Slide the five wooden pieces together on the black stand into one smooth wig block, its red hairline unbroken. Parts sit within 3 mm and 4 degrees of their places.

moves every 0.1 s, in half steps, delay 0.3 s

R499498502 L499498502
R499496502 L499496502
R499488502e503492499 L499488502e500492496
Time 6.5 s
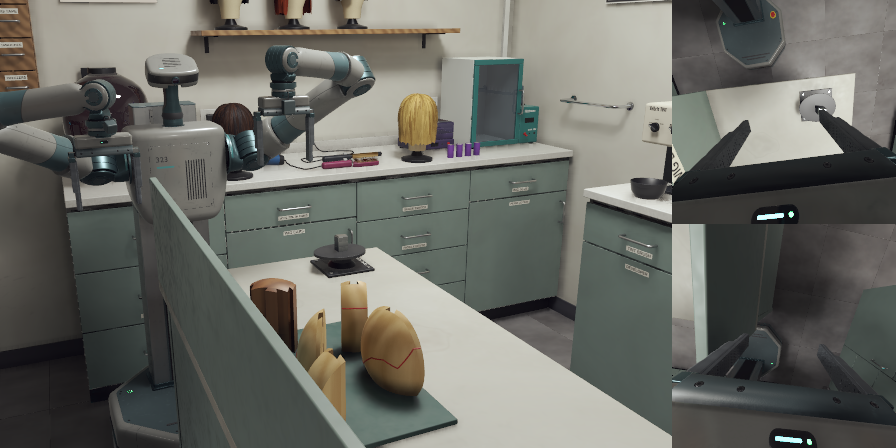C516 R360600642500600500409500458128e277547644 L466582686500600500591500542128e514530755

R501478503e503480499 L498478504e499480497
R500466504e504468497 L498466504e501468498
R500456504e504460497 L500456504e502460496
R498446504e503452499 L501446503e500454496
R499440502e503450499 L499442502e497450496
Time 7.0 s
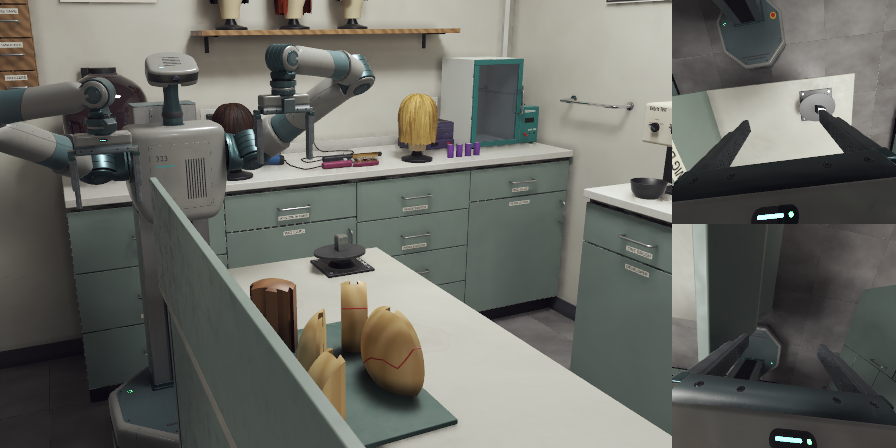C516 R360598642500600500409500458128e277543644 L466580686500600500591500542128e514526755

R499442502e503450499 L499442502e497450496
R499446502e504452497 L499446502e500452496
R499450502e504452497 L499448502e500452496
R499450502e504452497 L499450502e500452496
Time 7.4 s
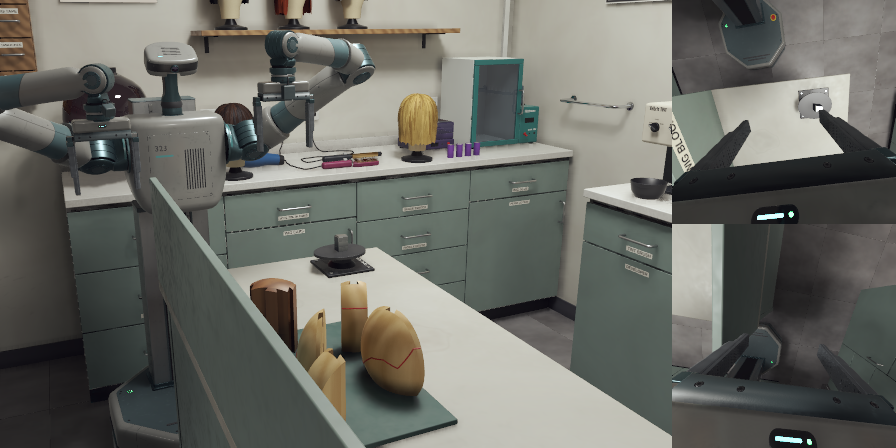C516 R360588643500600500409500458128e277534644 L466570686500600500591500542128e514517755

R501448503e503450499 L499450502e499452497
R501450503e503452499 L499450502e499454497
R499452502e504456497 L498452504e500456496
R499454502e502456496 L500454504e502456496
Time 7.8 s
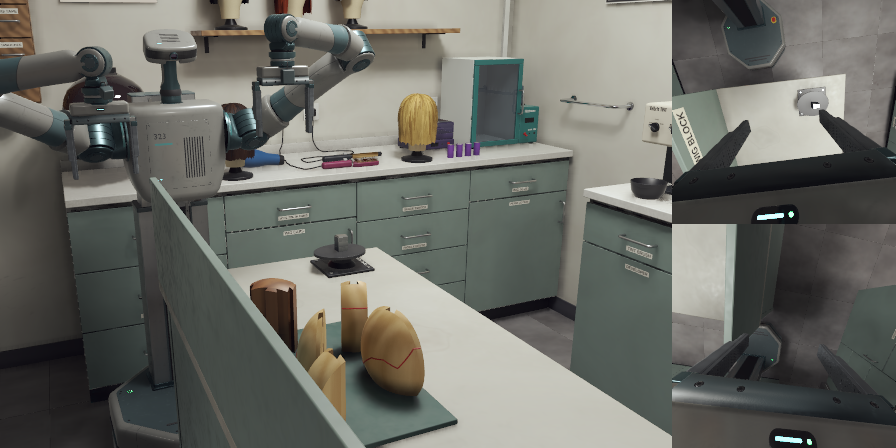C516 R360579642500600500409500458128e277525644 L466561686500600500591500542128e514508755

R499450502e502454496 L501452503e502454496
R499448502e503450499 L499448502e500452496
R498450504e503452499 L499450502e500452496
R498450504e503452499 L498450504e500452496
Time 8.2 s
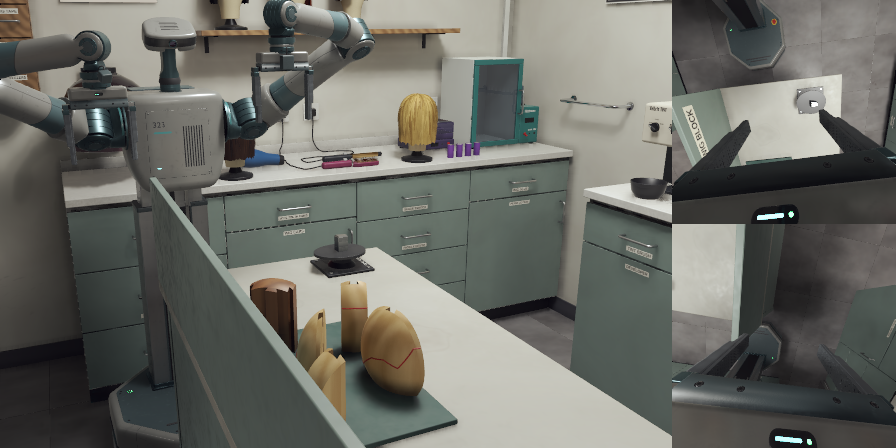C516 R360570642500600500409500458128e277517644 L466552686500600500591500542128e514500755

R501450503e504452497 L498450504e499452497
R501452503e504454497 L499452502e500454496
R501450503e504454497 L499450502e500454496
R499450502e504454497 L501452503e500454496
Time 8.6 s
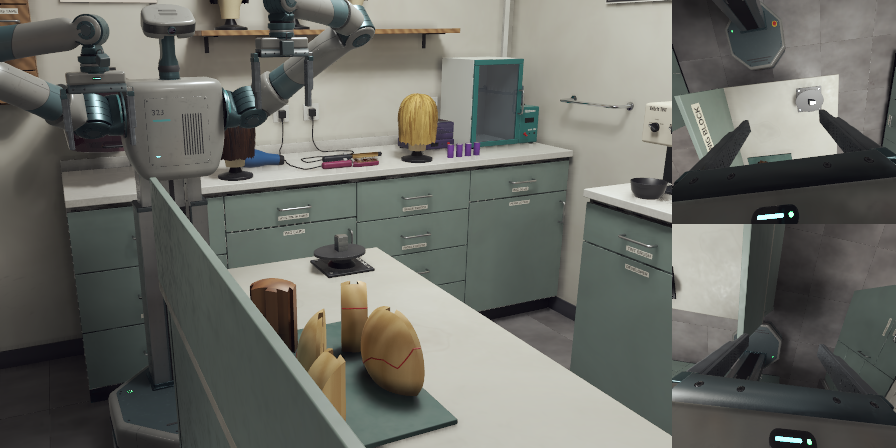C516 R360561642500600500409500458128e277507645 L466543686500600500591500542128e514491755

R499450502e503454499 L501450503e500452496
R498450504e503454499 L498450504e500454496
R498452504e503454499 L498450504e500454496
R498452504e504454497 L498452504e500454496
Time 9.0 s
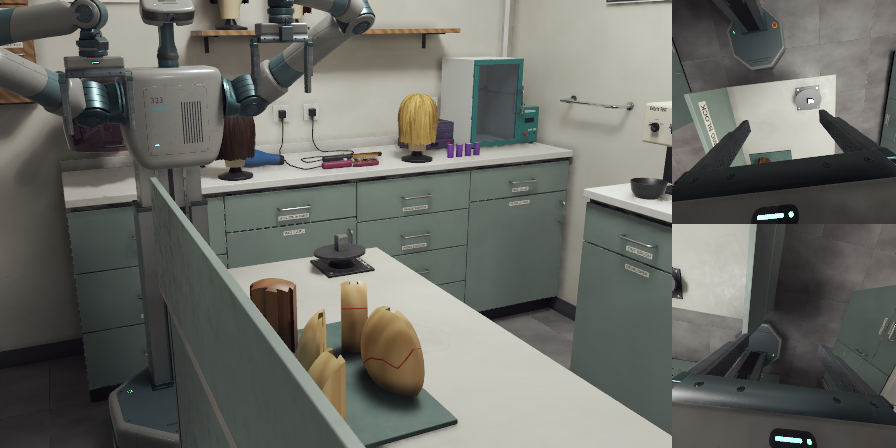C516 R360552642500600500409500458128e277499644 L466534686500600500591500542128e514482755

R499456502e502456496 L499458502e502454496
R501464503e502458496 L499466502e504458495
R501476503e502472496 L501476503e503472495
hold
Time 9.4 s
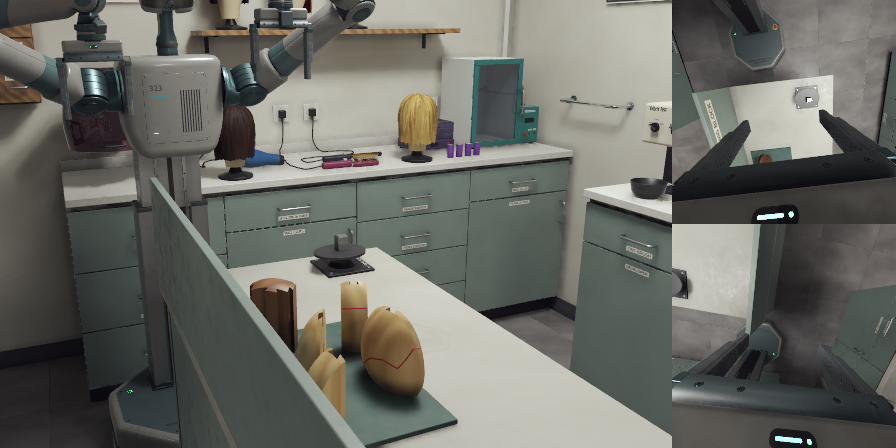C516 R360543642500600500409500458128e277490644 L466526686500600500591500542128e514473755

hold
hold
hold
R498496504
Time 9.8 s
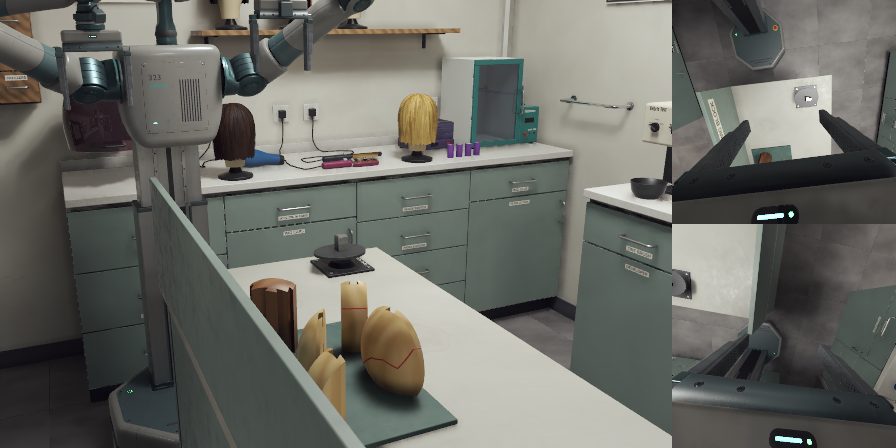C516 R360540642500600500409500458128e277486644 L466522686500600500591500542128e514469755

hold
E502501
E518506
E547517
E581529
E609540
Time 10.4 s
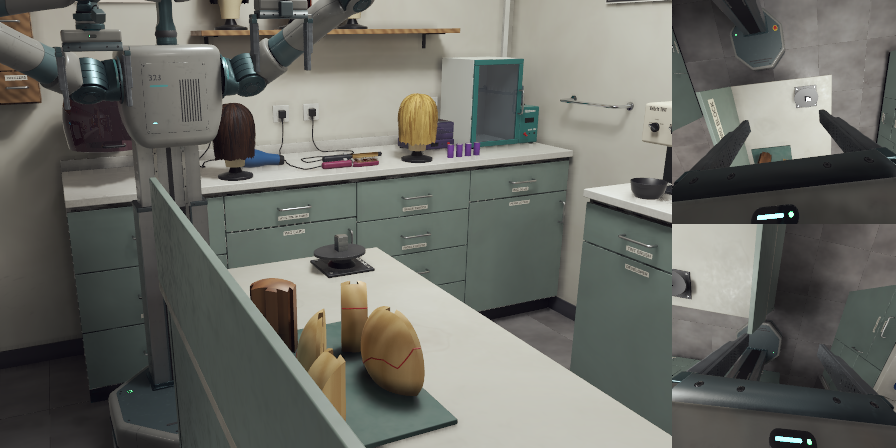C516 R360540642500600500409500458128e277486644 L466522686500600500591500542128e514469755

E623544
E619543
E598535
E564523
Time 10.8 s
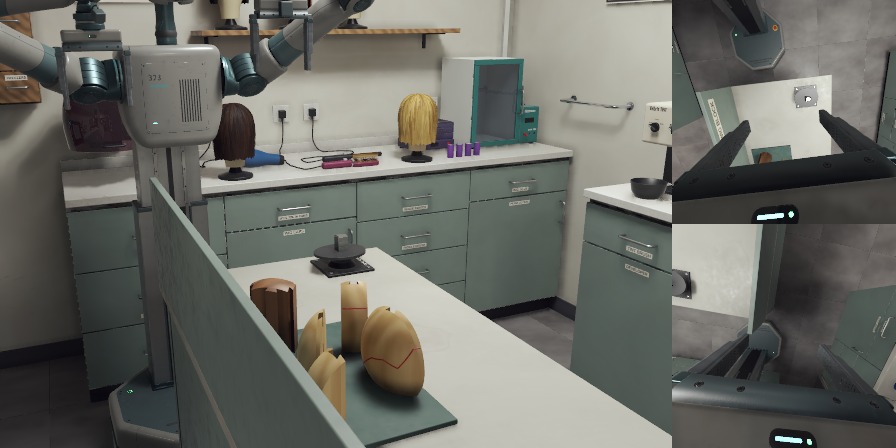C516 R360540642500600500409500458128e277486644 L466522686500600500591500542128e514469755

hold
hold
hold
hold
